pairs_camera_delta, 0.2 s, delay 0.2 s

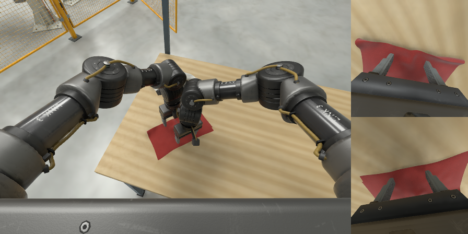R 49 89 785, -2 50 86, -88 41 -26, 80. L -10 14 825, 1 55 83, 88 -41 26, 80. Base. Head 0 58. Camera 746, 0 -53 -85

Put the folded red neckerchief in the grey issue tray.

R: position x=-3 y=+1 z=-1 rotation rx=-0.1 ry=+0.0 rz=-0.1 | L: position x=+3 y=-2 z=+2 rotation rx=+0.2 ry=+0.0 rz=+0.0 | base forward=+0 left=+0 turn_left=+0.0
